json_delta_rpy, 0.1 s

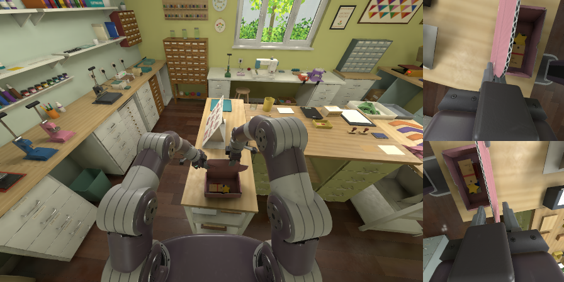R 505 -108 236, 16 6 -99, 99 -2 16, 40. L 521 28 158, 13 -48 -87, -99 2 -16, 7. Base. Camera 24 2 851, 72 0 -70, 0 -100 0

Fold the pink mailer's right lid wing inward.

{"right": {"position": {"x": 0.1, "y": -21.2, "z": 1.3}, "rotation": {"roll": 3.3, "pitch": 0.3, "yaw": 0.5}, "grip": 0.64}, "left": {"position": {"x": 0.0, "y": -0.8, "z": 0.0}, "grip": 0.00}}
